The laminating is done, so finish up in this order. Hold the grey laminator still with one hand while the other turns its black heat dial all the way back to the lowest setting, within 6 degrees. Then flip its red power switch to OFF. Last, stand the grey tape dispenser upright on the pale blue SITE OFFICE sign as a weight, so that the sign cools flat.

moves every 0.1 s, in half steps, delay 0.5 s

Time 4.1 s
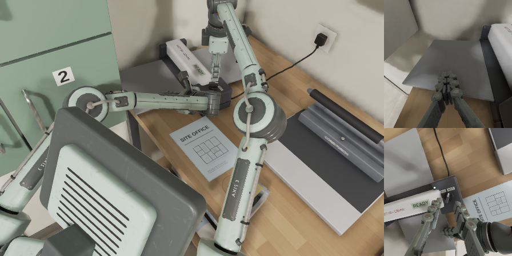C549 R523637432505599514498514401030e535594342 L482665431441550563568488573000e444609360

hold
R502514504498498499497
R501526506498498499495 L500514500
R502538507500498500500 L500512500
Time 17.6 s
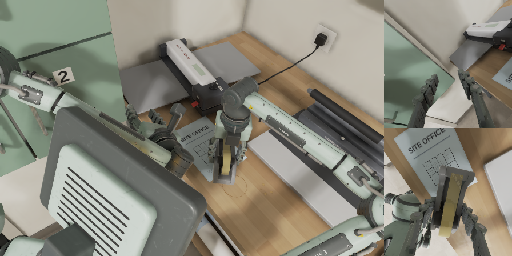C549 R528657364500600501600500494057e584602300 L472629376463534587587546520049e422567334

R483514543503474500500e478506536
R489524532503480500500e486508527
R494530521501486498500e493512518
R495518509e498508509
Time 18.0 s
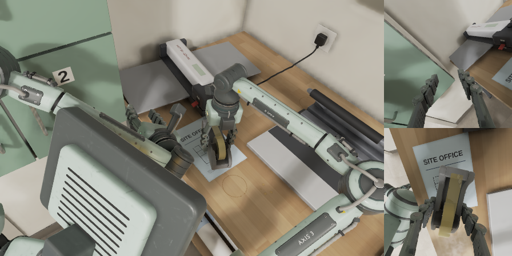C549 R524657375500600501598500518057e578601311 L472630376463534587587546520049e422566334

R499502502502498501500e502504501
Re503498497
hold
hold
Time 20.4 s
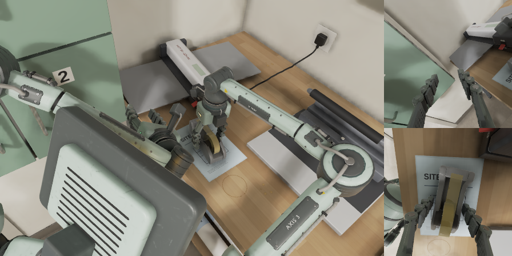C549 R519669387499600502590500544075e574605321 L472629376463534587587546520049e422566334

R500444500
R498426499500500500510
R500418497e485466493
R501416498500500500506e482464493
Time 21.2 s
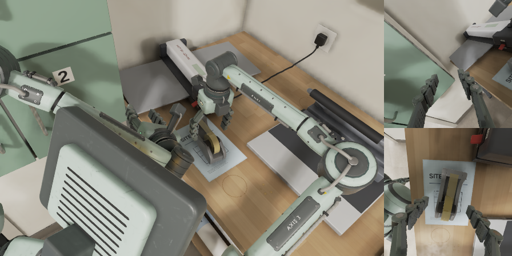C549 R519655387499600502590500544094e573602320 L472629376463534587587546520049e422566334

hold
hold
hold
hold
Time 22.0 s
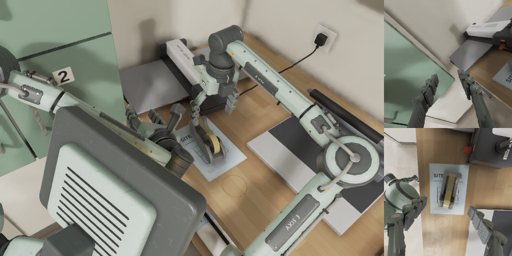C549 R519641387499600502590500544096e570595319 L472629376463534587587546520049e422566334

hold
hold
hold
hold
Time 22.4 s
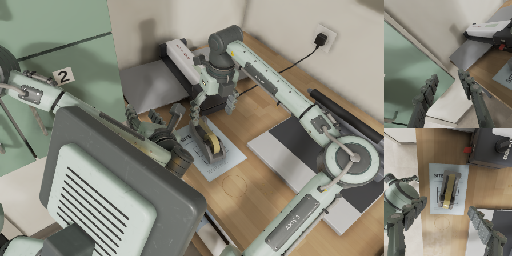C549 R519641387499600502590500544096e570595319 L472629376463534587587546520049e422566334

done
